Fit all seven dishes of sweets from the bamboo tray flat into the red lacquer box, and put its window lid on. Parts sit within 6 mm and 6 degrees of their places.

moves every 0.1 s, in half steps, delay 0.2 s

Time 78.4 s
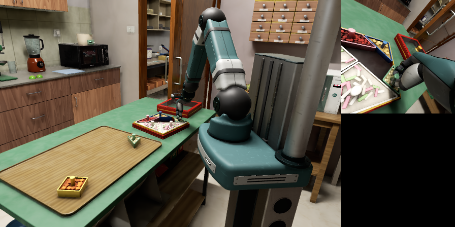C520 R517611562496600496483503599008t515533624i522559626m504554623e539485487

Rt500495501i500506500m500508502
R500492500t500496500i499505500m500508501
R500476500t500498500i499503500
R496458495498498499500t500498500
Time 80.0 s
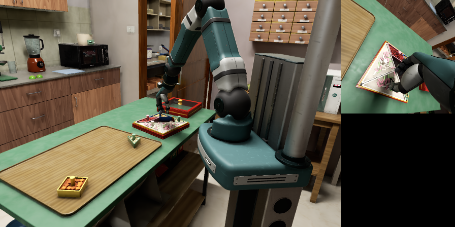C520 R495594535523596484441527576034t515522624i521571625m504571625e533474469

R444500440491466489500
R445502438491466489500
R446502441491466489500
R446502441491466489500
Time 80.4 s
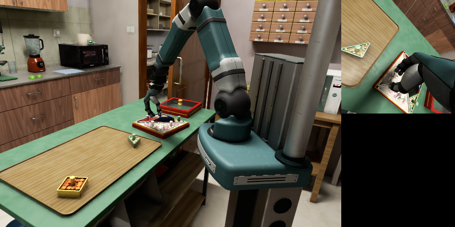C520 R484594523536592485426538556034t515522624i521571625m504571625e527474466

R447502442491466489500
R450506442492464487500
R450512442493464488500
R452520446492466490500
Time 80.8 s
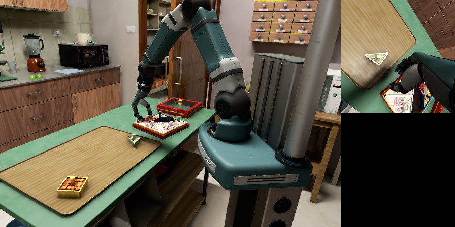C520 R473594511547588490418548532034t515522624i521571625m504571625e521476463

R456524451492470490500
R466524457494474491500
R475518469496482492500
R485510483498490496500
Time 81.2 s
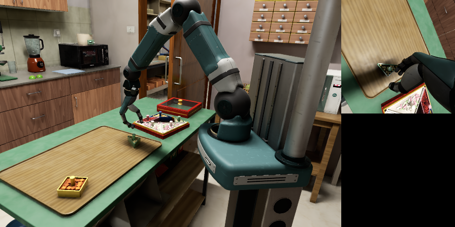C520 R464599500556583498417556509034t515522624i521571625m504571625e512479462

hold
R498500499
R500500500500500500500
R500500500
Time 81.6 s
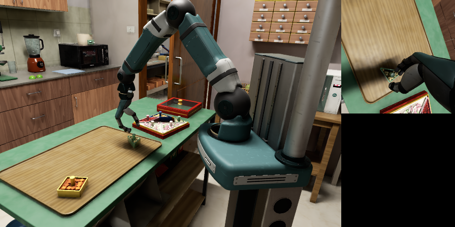C520 R461601496558582501418558502034t515522624i521571625m504571625e508482461

R500508500t500505500i500496500m500495500
R499520502
R499532504t500505500i500496500m500495500
R501538503t500504500i500496500m500495500
R502534501t500503500i500496500m500495500
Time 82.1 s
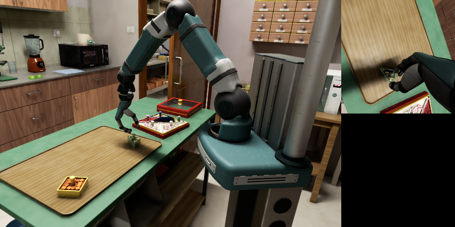C520 R461603496558582501418558502027t515526624i521569625m504568625e507483462

R503528499t500503500i500496500m500495500
R503518499t500503500i500496500m500495500
R503510499t500504500i500496500m500495500
R500506500t500499500i500498500m500495500
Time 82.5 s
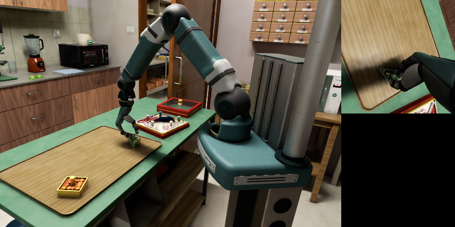C520 R461610497558581501419558502018t515530624i521564625m504562625e504486465

Ri500501500m500495500
Rm500495500
Rm500495500
Rt501506499i500498500m500500499
